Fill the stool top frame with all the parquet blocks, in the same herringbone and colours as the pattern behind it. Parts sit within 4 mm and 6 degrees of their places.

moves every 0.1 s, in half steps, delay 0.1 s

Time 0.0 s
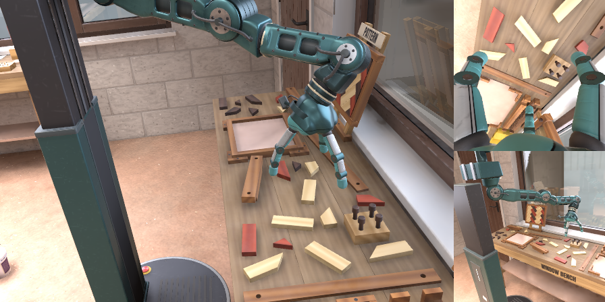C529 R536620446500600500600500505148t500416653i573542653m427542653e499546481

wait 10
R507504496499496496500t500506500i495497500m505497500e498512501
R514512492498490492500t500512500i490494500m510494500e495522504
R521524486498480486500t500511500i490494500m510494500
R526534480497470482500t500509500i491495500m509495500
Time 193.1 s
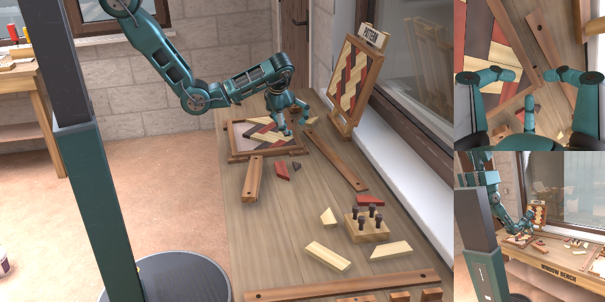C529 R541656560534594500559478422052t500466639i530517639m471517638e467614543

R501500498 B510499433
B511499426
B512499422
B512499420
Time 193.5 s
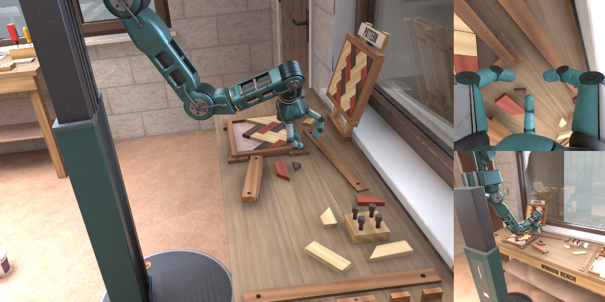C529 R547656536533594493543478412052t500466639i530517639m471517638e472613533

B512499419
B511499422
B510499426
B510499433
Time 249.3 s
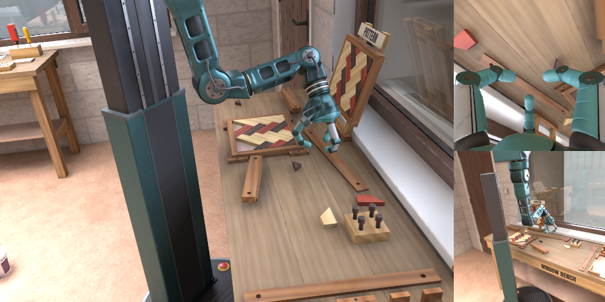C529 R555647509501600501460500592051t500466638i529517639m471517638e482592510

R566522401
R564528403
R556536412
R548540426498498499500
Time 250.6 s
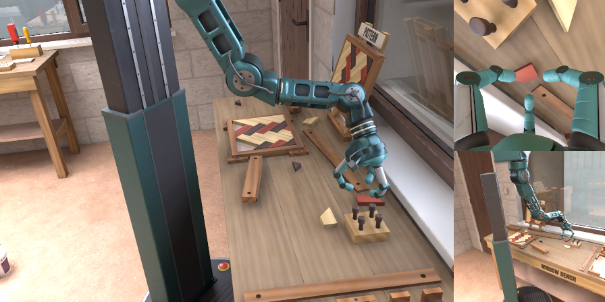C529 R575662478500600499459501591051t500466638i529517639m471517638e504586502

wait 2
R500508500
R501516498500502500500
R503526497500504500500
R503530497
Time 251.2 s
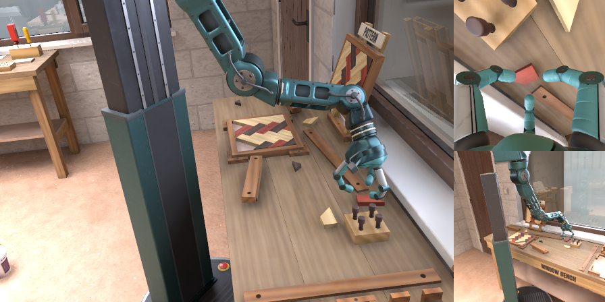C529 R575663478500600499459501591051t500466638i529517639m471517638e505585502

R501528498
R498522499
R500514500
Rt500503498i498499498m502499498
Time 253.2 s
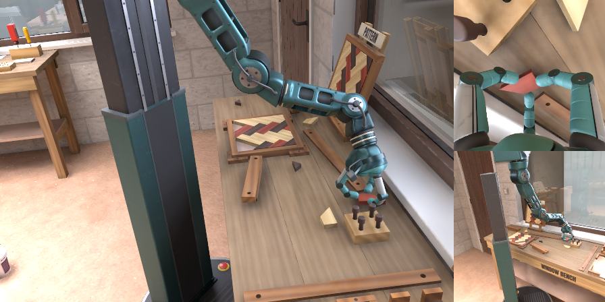C529 R575668478500600499462501592034t500472637i518511635m478513637e507584502

R459436547500536500500
R442436568502552499500
R429446582502564501500
R425458589502568499500
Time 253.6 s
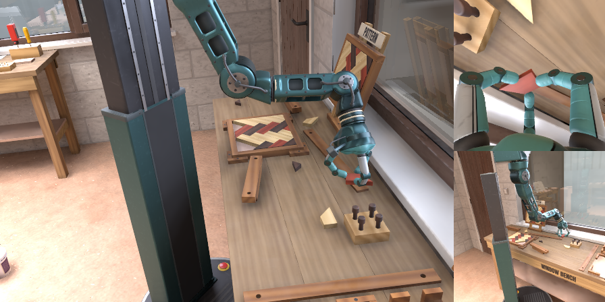C529 R567655487501600499485501599034t500472637i518510636m478513637e498588506

R429470597506566490500
R437478603510562476500t500503498i499499499
R447488608521558465500
R456496610531554456500
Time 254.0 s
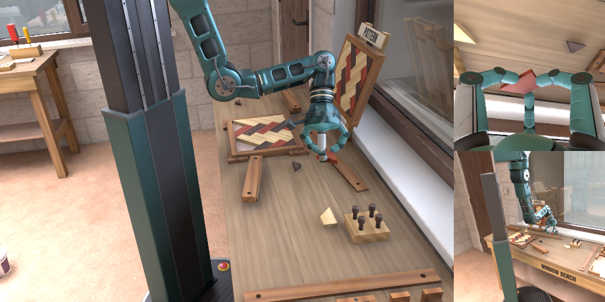C529 R553648507510599501531496595034t500472637i518510636m478513637e488591510

R458500603539558462500
R454500596547564474500
R449502587547568491500
R443506578545570506500
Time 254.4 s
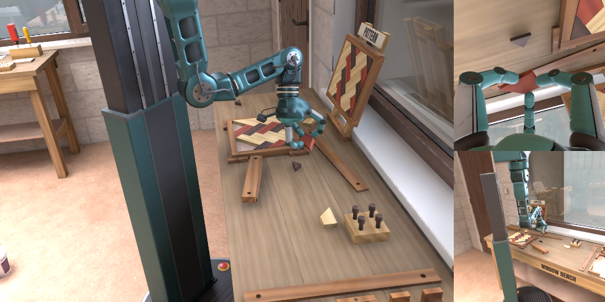C529 R544647528539591515561463570034t500472637i518510635m478513637e472593507

R436510574540570518500
R431512571535570528500
R420514570523568539500
R413518568513564548500
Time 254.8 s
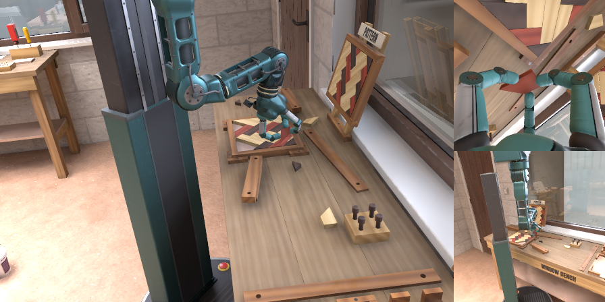C529 R531648544540590519588457520034t500472637i518510635m478513637e466593504

R412522558499550550500
R419526543490536546500
R433530527484520538500
R452530513483508528500
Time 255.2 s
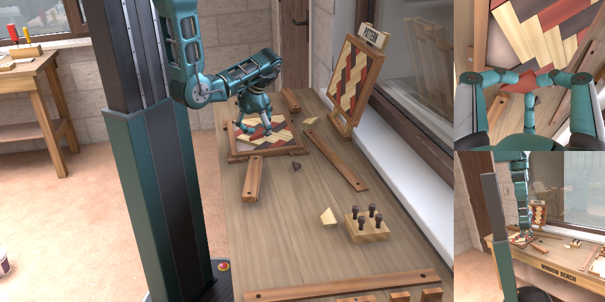C529 R513653555514599509598487485034t500472637i518510635m478513637e470593506

R472526506488502516500
R488518503496500507500
R498510501
hold
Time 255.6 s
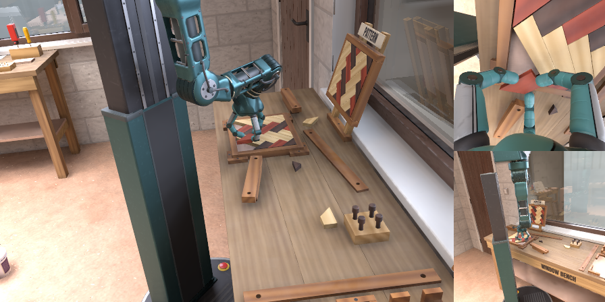C529 R505658557502600500598498482034t500472637i518510635m478513637e473593509

hold
hold
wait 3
R500504500501502502500
R500510500
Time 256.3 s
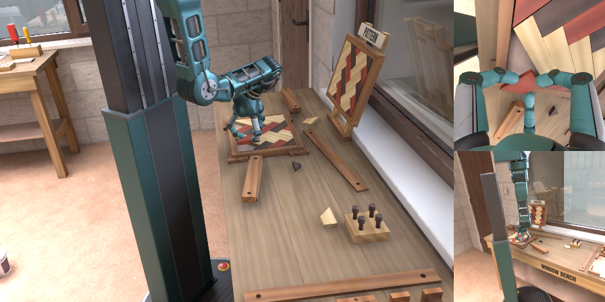C529 R505658557501600500598499482034t500472637i518510635m478513637e473593509

R502516501499504502500
R502518501
R502514499501502502500
R499512498
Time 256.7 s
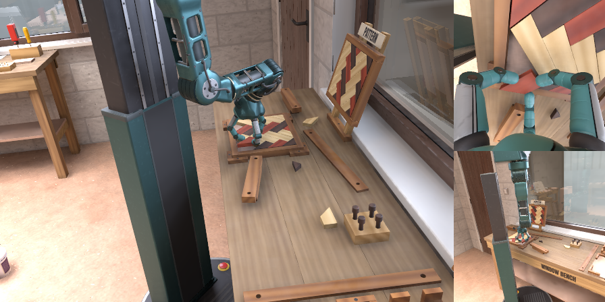C529 R506661557500600500598500480034t500472637i518510635m478513637e474593510

R498510501
R500508500
R502504501
R502502501
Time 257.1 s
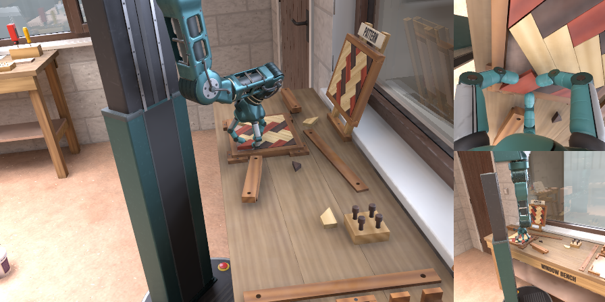C529 R506663557499600500598501480034t500472637i518510635m478513637e475593510

R503500503
R502500501
R502502501
R502504499501500498500
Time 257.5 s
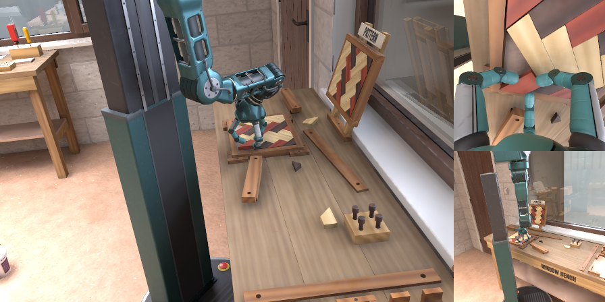C529 R506664557499600500598501480034t500472637i518510635m478513637e475593511

R499504498
R497504497501500498500
R498506499
R500506500
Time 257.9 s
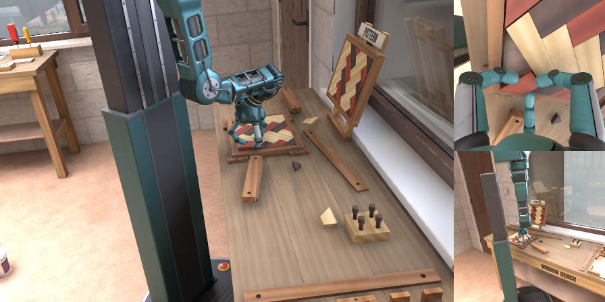C529 R506665557501600501598500480033t500472637i517510635m478513637e475593510

R504504499
R506500498
hold
R502500499t500502499m503498498
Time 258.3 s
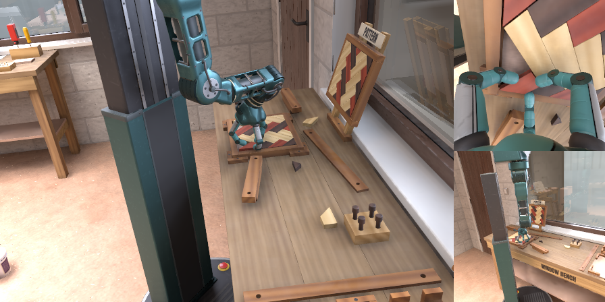C529 R507665557501600501598499480033t500472637i517510635m478513637e475593510

Rt500501500m501499500
Rt500499500i501500500m499500500
Ri501501500m499501500
Rt500497500i502501500m498501500
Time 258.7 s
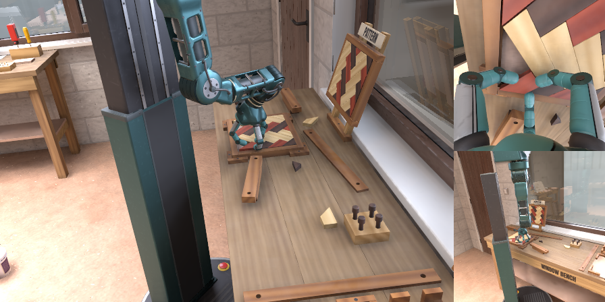C529 R507665557501600501598499480033t500471637i517510635m478513637e475593511

Rt500495501i509505501m494503500
Ri510505502
Rt500498500
Rt500500499
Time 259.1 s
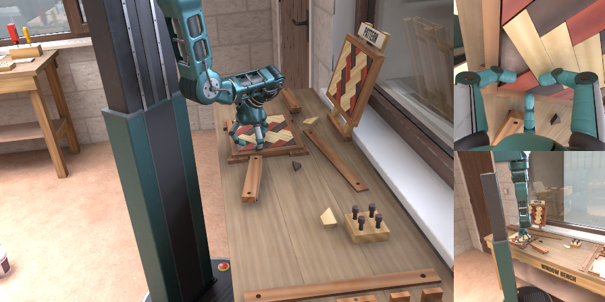C529 R507665557501600501598499480045t500467638i524514636m473515637e475593511

Ri502501501
Rt500501500
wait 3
R502486499500502500500
R507470496499506498500
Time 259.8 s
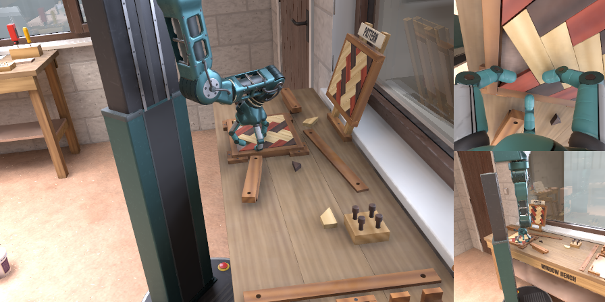C529 R507665557501600501598499480049t500467637i528516637m472516637e475593511

R519456486501518498500
R532450474503532497500t500499501i501501501m499501501
R554448456503548497500
R568454437503560497500
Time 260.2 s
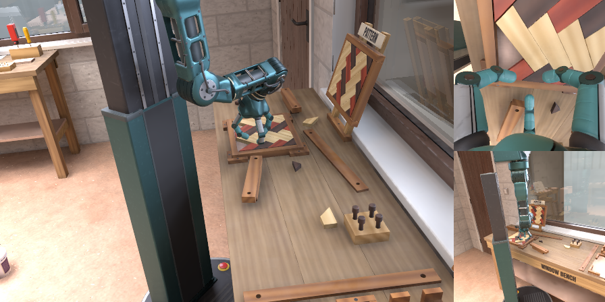C529 R511657554503600502595498467049t500467637i528516637m471516637e473593508

R572464422503566497500
R565472411501564498500
R556478403500562500500
R548484397498562501500
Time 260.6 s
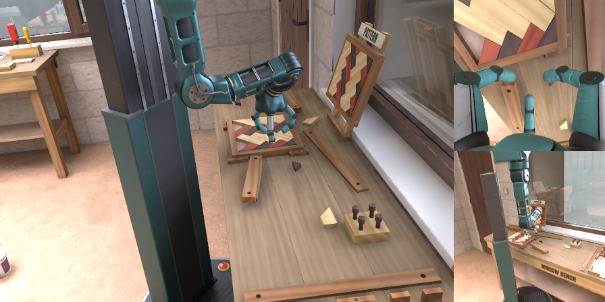C529 R525649539505600504571499430050t500467638i529517638m471517638e471593506

R536488392498562501500
R525492389499562502500
R514494386499564502500
R506496386499566504500
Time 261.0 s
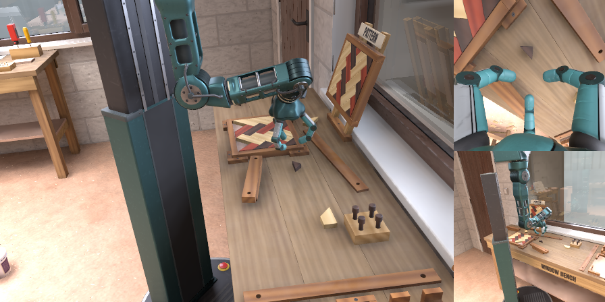C529 R533646517505600502534500406051t500467638i529517638m471517638e471593506

R506502386500568506500
R512506387500570506500
R526512391497572505500
R539516394497572503500
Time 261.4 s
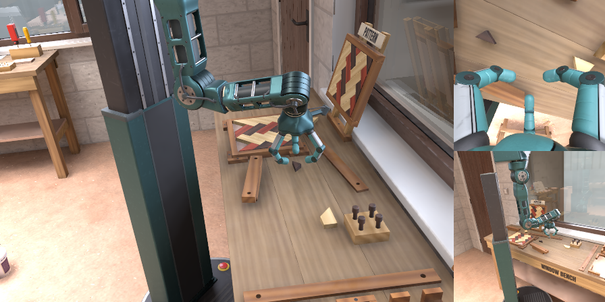C529 R535646493501600501485502401051t500467638i529517638m471517638e472593505

R545522394498570501500
R544528396498568501500
R539536408498562501500
R533542424498552499500
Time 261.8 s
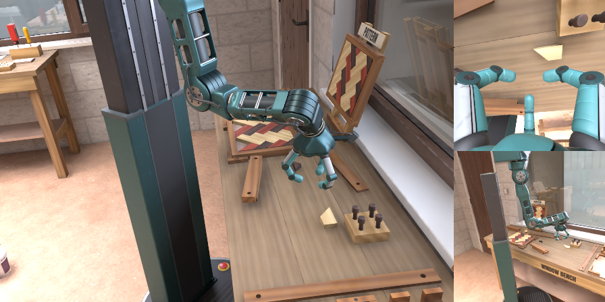C529 R543650471500600501439501421051t500467638i529517638m471517638e480592498

R522546446498538499500
R515544465496524501500
R508532485498510501500
R505520495498504499500
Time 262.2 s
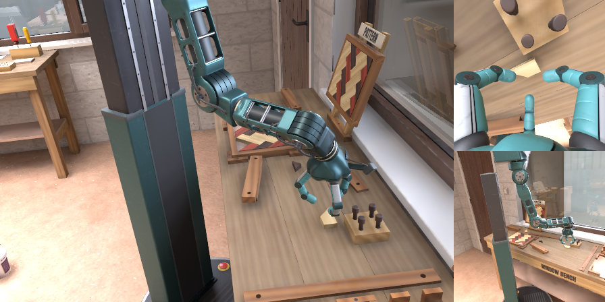C529 R548659459499600500419500442051t500467638i529517638m471517638e485590492

hold
hold
R501500502
hold
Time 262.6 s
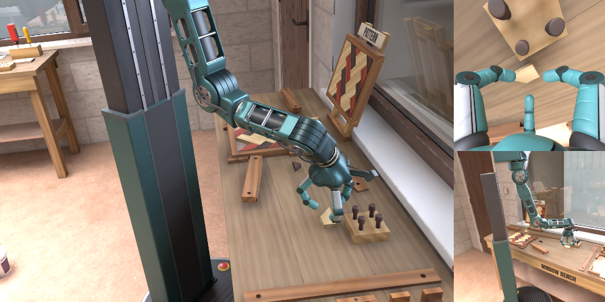C529 R548662458500600500417500444051t500467638i529517638m471517638e486590492

hold
hold
hold
R500508500
R500518500500498500500
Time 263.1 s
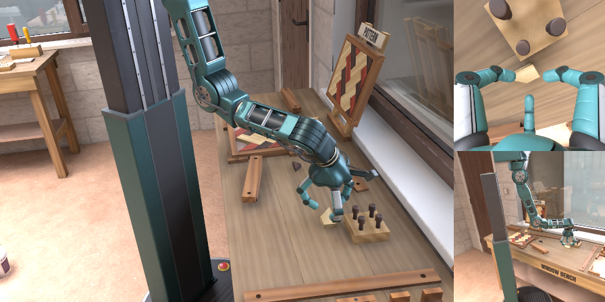C529 R548662458500600499418500443051t500467638i529517638m471517638e485590492

R502526499
R502530499
R500528500
R500522500
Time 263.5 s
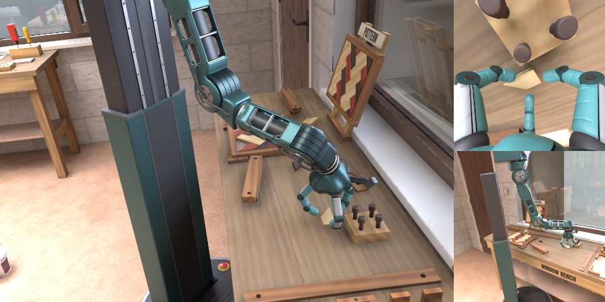C529 R548667458500600500418500443051t500467638i529517638m471517638e487590491

R499514498
R499508498
hold
hold
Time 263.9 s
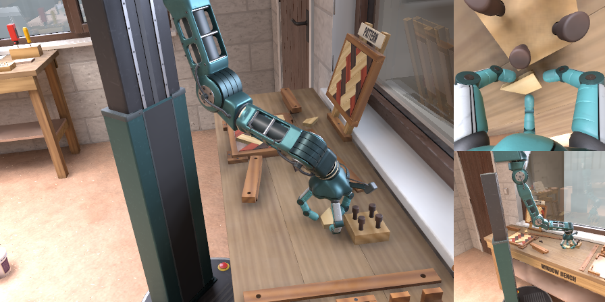C529 R548670458500600499418500443051t500467638i529517638m471517638e488589490

Rt500503498i498499498m503498498
Rt500505498i496498498m505497498
Ri496498499
Ri496497500m504498500
Ri496498500m504497500
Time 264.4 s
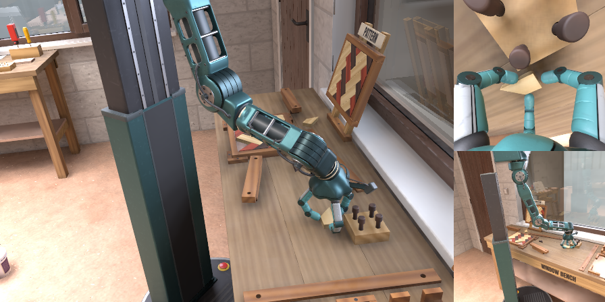C529 R548670458500600499418500443042t500471636i526515637m475514636e488589490

Ri496497500m504497500
Rt500505500i495497500m505497500
Rt500501500m500500499
Ri495497500m500500499
